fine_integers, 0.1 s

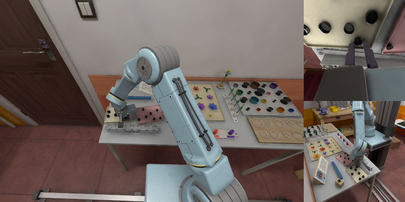R 431 358 24, 0 0 -100, 35 -94 0, 20. Base. Camera 16 186 697, 63 1 -77, 2 -100 0
43104,35771,2392,30900,5505,-18,2031,0,0,0

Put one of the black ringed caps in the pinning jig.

43107,35772,2417,30906,5498,-16,1700,2,-1,0
